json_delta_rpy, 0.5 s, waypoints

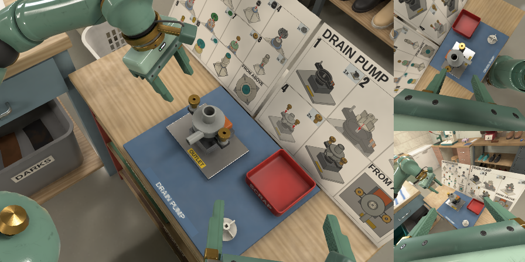R 396 -187 447, 74 45 -50, 52 -86 -1, 110. L 575 109 264, 18 -33 -93, -98 -8 -16, 59. Base. Camera 255 -184 831, 40 30 -87, 62 -78 2

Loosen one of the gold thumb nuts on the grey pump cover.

{"right": {"position": {"x": -0.2, "y": 0.1, "z": 0.1}, "rotation": {"roll": 0.0, "pitch": 0.0, "yaw": 0.1}}, "left": {"position": {"x": 70.3, "y": 6.2, "z": -71.7}, "rotation": {"roll": 17.6, "pitch": 9.7, "yaw": -9.7}, "grip": 0.38}}
